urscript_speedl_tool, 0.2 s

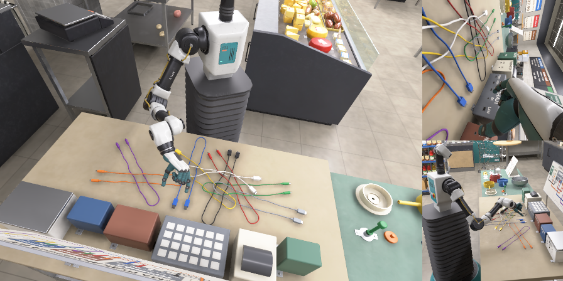R -86 803 450, -19 71 -68, 97 0 -26, 55, tips 15 -1 125, 15 94 125, 6 44 74, -10 40 66, -21 39 60. Base. Camera 910, 5 75 66, 100 -7 0

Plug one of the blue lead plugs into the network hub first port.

speedl(in_tool([0.085, 0.002, 0.086, 0.00, 0.00, 0.00]), a=5)
rq_move(149)
set_thumb([0.001, 0.043, 0.000])
set_index([0.000, -0.043, -0.001])
set_middle([0.000, 0.000, 0.000])
set_ring([0.000, 0.000, 0.000])
set_little([0.000, 0.000, 0.000])
set_base([0.000, 0.000, 0.00])
